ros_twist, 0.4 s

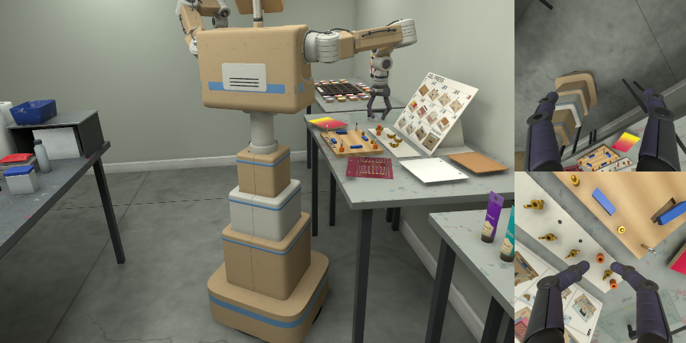R 389 -400 928, 0 1 -100, 29 96 1, 31, tips 0 -24 146, 0 24 147. L 394 427 1130, 0 0 -100, 99 -12 0, 126, tips 0 75 146, 0 -74 147. Base. Camera -1337 -733 1412, 80 46 -40, 47 -88 -6

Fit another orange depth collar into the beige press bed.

right_twist: {linear: {x: -0.002, y: 0.001, z: 0.001}, angular: {x: 0.00, y: 0.00, z: 0.00}}
right_gripper: {position: 0.031}
right_thumb: {thumb_x: 0.000, thumb_y: 0.000, thumb_z: 0.000}
right_index: {index_x: 0.000, index_y: 0.000, index_z: 0.000}
left_twist: {linear: {x: -0.002, y: 0.001, z: 0.000}, angular: {x: 0.00, y: 0.00, z: 0.00}}
left_gripper: {position: 0.126}
left_thumb: {thumb_x: 0.000, thumb_y: 0.000, thumb_z: 0.000}
left_index: {index_x: 0.000, index_y: 0.000, index_z: 0.000}
cmd_vel: {linear: {x: 0.049, y: -0.011}, angular: {z: 0.001}}
